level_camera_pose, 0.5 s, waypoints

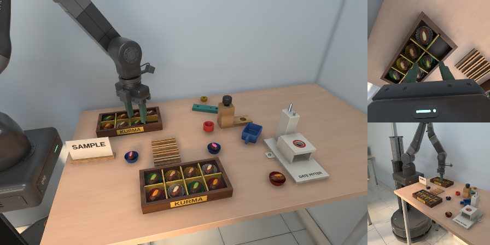R -173 431 650, 1 100 0, 83 0 -56, 53. Base. Camera 1286, -1 58 81, 100 2 0
R457608412501600500583500444053 B500500500

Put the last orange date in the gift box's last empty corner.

R499604387500600500557500418053
